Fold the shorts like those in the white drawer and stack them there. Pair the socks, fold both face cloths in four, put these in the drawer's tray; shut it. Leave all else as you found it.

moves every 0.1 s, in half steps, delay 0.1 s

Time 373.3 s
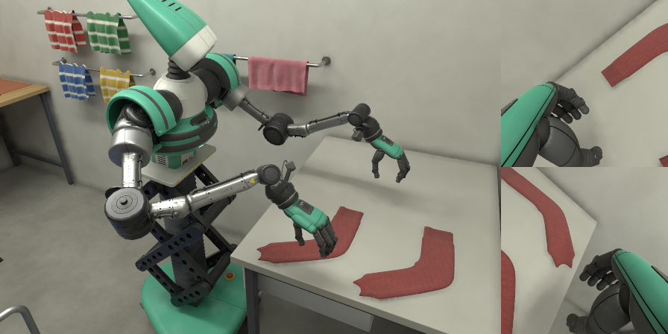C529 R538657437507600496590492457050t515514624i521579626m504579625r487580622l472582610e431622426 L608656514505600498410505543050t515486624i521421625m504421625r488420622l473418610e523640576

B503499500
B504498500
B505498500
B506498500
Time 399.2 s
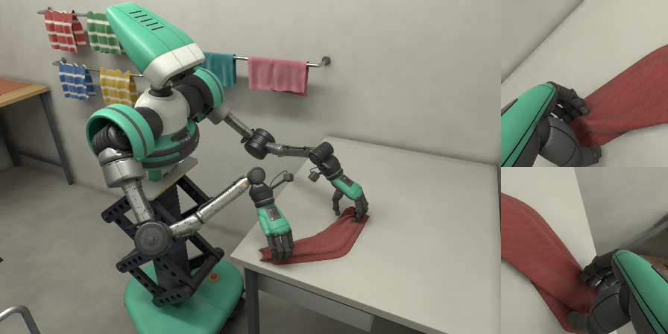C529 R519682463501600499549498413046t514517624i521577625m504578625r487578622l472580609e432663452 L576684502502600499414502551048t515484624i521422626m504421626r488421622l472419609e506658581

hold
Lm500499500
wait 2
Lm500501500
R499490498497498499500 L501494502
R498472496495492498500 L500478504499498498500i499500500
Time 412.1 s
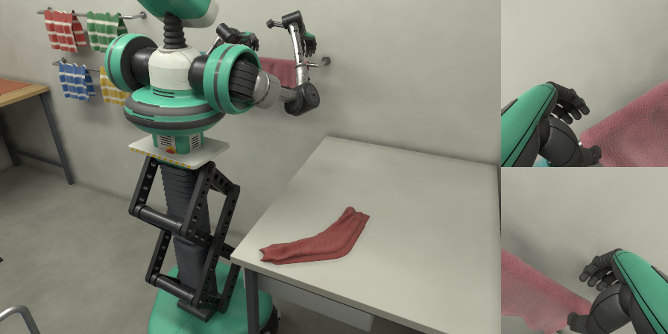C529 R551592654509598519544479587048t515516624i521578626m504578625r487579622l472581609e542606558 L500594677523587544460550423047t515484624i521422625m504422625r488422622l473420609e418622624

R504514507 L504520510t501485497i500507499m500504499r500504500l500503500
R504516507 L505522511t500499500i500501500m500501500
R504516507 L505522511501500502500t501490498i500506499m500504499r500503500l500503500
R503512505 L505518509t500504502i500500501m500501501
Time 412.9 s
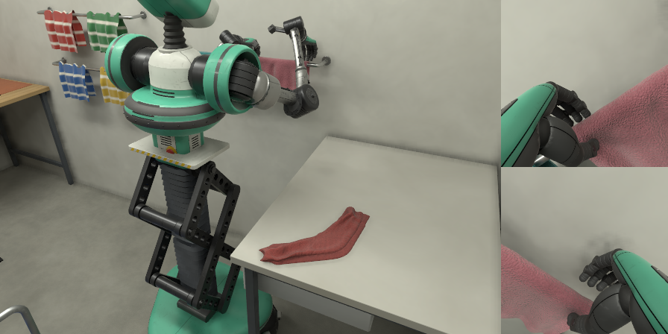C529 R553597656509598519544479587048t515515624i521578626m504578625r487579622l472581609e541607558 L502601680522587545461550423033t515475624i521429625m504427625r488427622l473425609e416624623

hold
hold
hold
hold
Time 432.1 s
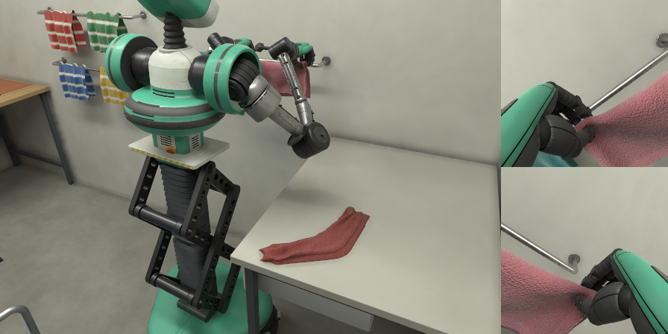C529 R547591617529583548543444571001t514540623i517557626m503555625r488552620l473552609e545625520 L498593647529583548457556429001t516459623i524442626m504443625r488448620l473446609e415628619

hold
hold
hold
hold
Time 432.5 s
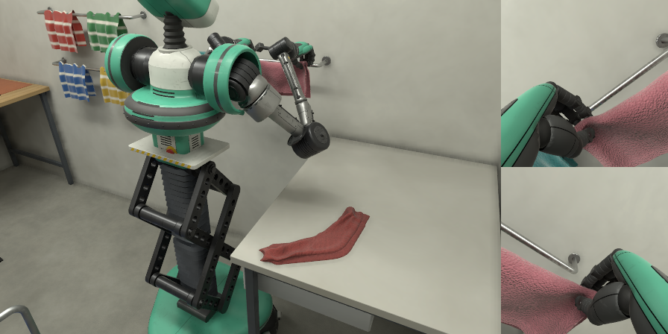C529 R547591617529583548543444571001t514540623i517557626m503555625r488552620l473552609e545625520 L498593647529583548457556429001t516459623i524442626m504443625r488448620l473446609e415628619

hold
hold
hold
hold
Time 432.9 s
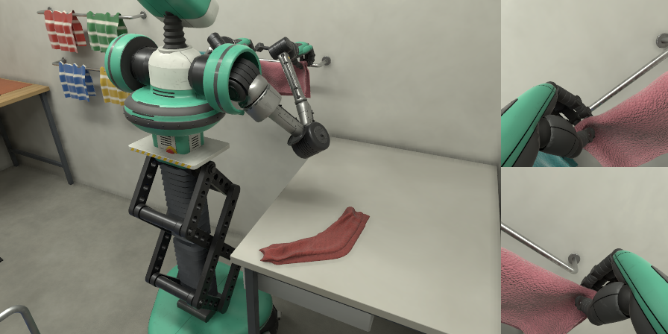C529 R547591617529583548543444571001t514540623i517557626m503555625r488552620l473552609e545625520 L498593647529583548457556429001t516459623i524442626m504443625r488448620l473446609e415628619

hold
hold
hold
hold
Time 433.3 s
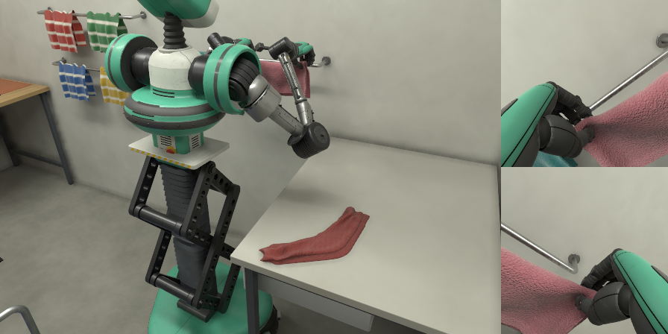C529 R547591617529583548543444571001t514540623i517557626m503555625r488552620l473552609e545625520 L498593647529583548457556429001t516459623i524442626m504443625r488448620l473446609e415628619

hold
hold
hold
hold
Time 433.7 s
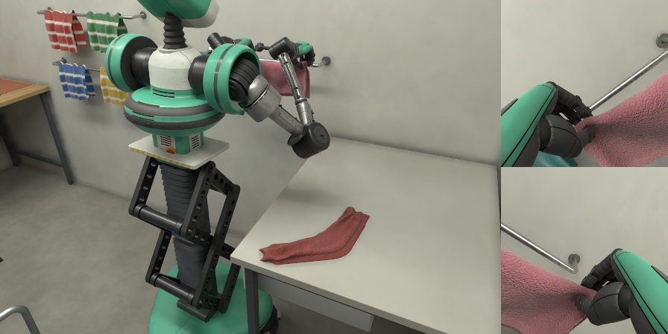C529 R547591617529583548543444571001t514540623i517557626m503555625r488552620l473552609e545625520 L498593647529583548457556429001t516459623i524442626m504443625r488448620l473446609e415628619

hold
hold
hold
hold
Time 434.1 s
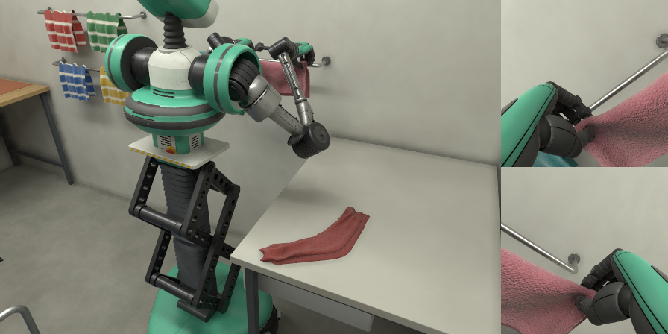C529 R547591617529583548543444571001t514540623i517557626m503555625r488552620l473552609e545625520 L498593647529583548457556429001t516459623i524442626m504443625r488448620l473446609e415628619

hold
hold
hold
hold
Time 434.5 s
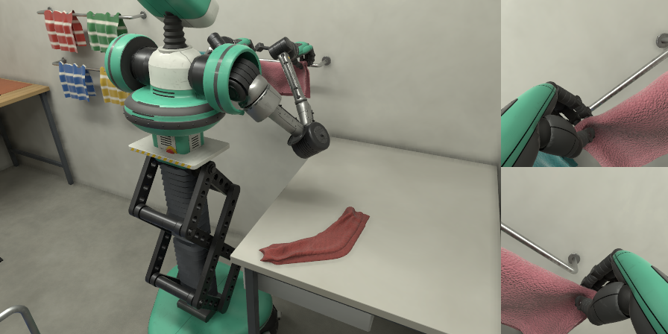C529 R547591617529583548543444571001t514540623i517557626m503555625r488552620l473552609e545625520 L498593647529583548457556429001t516459623i524442626m504443625r488448620l473446609e415628619

hold
hold
B500500495
B499499482
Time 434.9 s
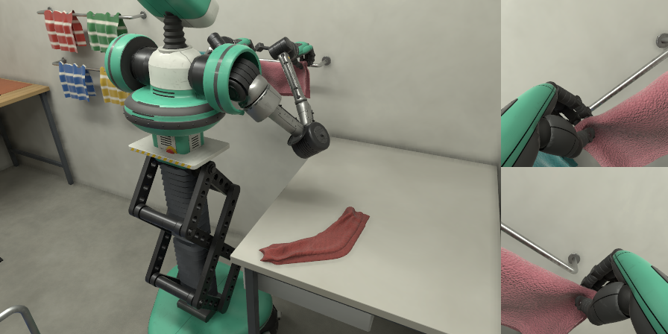C529 R547591617529583548543444571001t514540623i517557626m503555625r488552620l473552609e545625520 L498593647529583548457556429001t516459623i524442626m504443625r488448620l473446609e415628619

B497499466
B496498452
B496498441
B495497433
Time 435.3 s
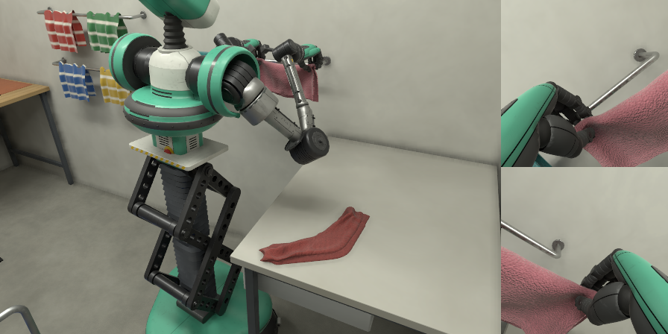C529 R556591600535583543552444564001t514540623i517557626m503555625r488552620l473552609e541625504 L512593637535583544448556436001t516459623i524442626m504443625r488448620l473446609e426628621

L500500500 B495497429
B495497430
Rt505528487 B495498435
B495498444
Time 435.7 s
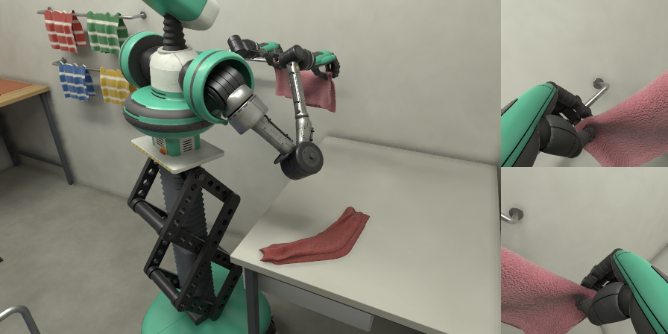C529 R566591576542583536563444554001t514540623i517557626m503556626r488552620l473552609e535625487 L529593620543583536437556446001t517459623i524442626m504443625r488448620l473446609e439628621

B497498456
Ri503480492m501490495l500499500 B498499471
B499500487
hold
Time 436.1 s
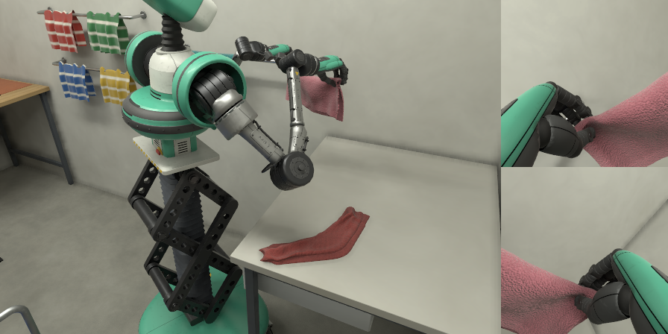C529 R569591560546583531569444546001t516541624i524556626m503556626r488552620l473551609e527625473 L537593608546583531431556454001t517459623i524442626m504444625r488448620l473446609e450628619

Rt502528486
Ri491485493
hold
Ri493484493
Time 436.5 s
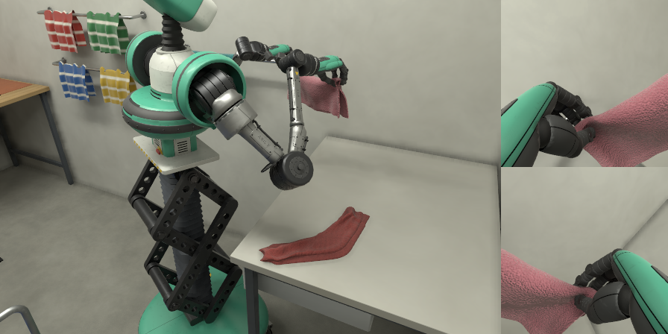C529 R569591561546583531569444546000t514542623i523555626m503555625r488552620l473551609e526625473 L537593609547583531431556454001t517459623i524442626m504444625r488448620l473446609e450628619

Ri498481492
hold
hold
Rt508527487
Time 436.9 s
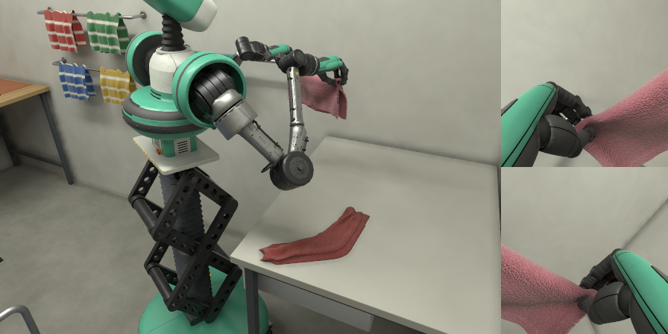C529 R569591561546583531569444546000t510542623i518556626m502556626r488552620l473551609e526625473 L537593609547583531431556454001t517459623i524442626m504444625r488448620l473446609e450628619

hold
hold
R500500500 L500500500
R500510500e497516508 L500510500e503522481
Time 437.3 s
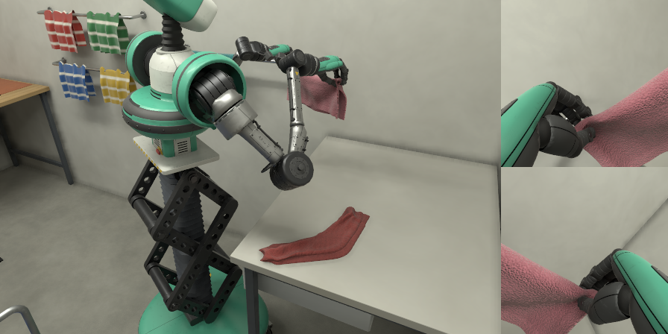C529 R569591561546583531569444546000t510542623i518556626m502556626r488552620l473551609e526625473 L537593609547583531431556454001t517459623i524442626m504444625r488448620l473446609e450628619

R500528500e493542517 L500526500e506552458
R502544501499500502500e492562523 L500544500e508572448
R502550501e493566522 L502548501e507574449
R500546500e492564519 L502546501500500500500e508570452
